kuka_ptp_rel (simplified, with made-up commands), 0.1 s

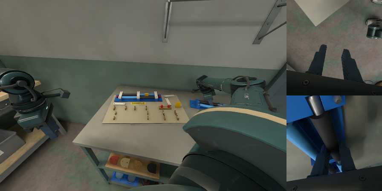R joints 77 88 -103 50 -107 79 -59, 196 -808 834, -43 -35 -83, 49 -86 11, 20. L joints 119 15 -120 86 -59 73 139, 486 58 970, 0 1 -100, -99 16 0, 30. Torso joints 341. Base. Head -40 34. Camera 97 -57 1287, 63 -53 -56, -65 -76 0

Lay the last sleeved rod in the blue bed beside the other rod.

R: PTP_REL {A1 0.43, A2 0.20, A3 0.51, A4 0.05, A5 -0.54, A6 0.64, A7 -0.37}
R: GRIP(0.0)
